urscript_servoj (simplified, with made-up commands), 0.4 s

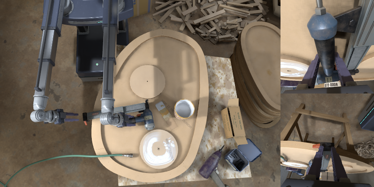R joints 5 175 175 38 -97 -99, 782 -81 65, -8 62 -78, -99 -12 0, 21. L joints -3 186 198 -32 -95 98, 820 259 50, -6 54 -84, -99 -12 0, 38. Torso joints 483. Camera 1052 291 1432, -28 2 -96, 6 100 0
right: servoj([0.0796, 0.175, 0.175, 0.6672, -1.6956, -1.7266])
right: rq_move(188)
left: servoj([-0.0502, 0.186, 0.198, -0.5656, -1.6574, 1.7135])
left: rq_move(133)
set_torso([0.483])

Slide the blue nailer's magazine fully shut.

right: servoj([0.0303, 0.175, 0.175, 0.6177, -1.6690, -1.7107])
left: servoj([-0.0527, 0.186, 0.199, -0.5726, -1.6647, 1.7116])
left: rq_move(255)
